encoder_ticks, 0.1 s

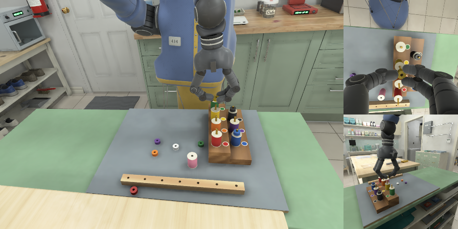R joints 126 5 -101 114 -61 28 104, 532 206 144, -2 10 -100, -17 98 10, 7, tips 0 -17 158, 15 13 160, -15 12 160. Torso joints 483. Camera 1080 272 509, -73 -30 -61, -32 94 -9
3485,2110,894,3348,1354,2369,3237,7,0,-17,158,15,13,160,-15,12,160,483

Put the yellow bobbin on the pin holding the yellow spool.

3474,2107,889,3353,1357,2355,3240,0,0,-13,156,15,8,157,-15,8,158,483
